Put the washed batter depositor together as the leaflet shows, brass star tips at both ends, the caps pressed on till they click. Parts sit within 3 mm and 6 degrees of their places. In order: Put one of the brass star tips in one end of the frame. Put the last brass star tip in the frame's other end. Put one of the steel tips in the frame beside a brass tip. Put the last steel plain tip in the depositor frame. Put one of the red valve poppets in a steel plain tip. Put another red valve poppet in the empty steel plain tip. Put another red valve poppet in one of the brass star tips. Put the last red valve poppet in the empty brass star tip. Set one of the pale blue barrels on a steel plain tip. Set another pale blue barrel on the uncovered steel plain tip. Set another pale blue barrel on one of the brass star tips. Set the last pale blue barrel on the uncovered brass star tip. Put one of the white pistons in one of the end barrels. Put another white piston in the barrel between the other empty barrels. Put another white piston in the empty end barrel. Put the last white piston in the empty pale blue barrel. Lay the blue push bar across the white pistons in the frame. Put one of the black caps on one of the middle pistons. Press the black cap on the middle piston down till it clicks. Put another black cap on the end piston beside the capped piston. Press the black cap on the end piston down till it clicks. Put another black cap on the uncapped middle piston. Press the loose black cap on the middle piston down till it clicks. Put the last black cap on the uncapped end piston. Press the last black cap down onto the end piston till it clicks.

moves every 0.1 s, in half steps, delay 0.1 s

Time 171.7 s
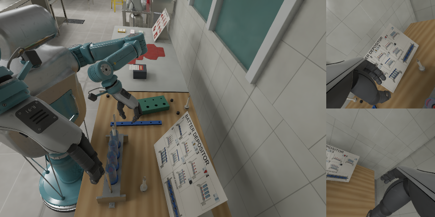C543 R464577293500600500591500460096t515488623i521606624m504606625e398584286 L478637377500600500401500515027t515474624i524432626m507432626e477589450

hold
hold
hold
hold
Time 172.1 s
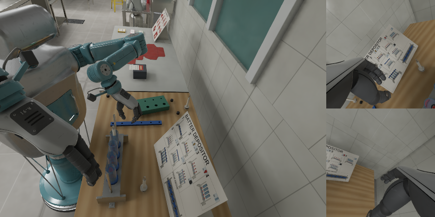C543 R463577292500600500591500460096t515488623i521606624m504606625e398584286 L477637377500600500401500515027t515474624i524432626m507432626e476589450

hold
L516506512
L537516527
L555528543500502500500
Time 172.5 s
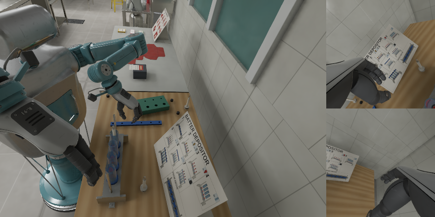C543 R463577292500600500591500460096t515488623i521606624m504606625e398584286 L478637378500600500401500515027t515474624i524432626m507432626e477590451

L566534552
L574540556500502500500
L576542558500502500500e494532576
L579544559500504500500e489528567
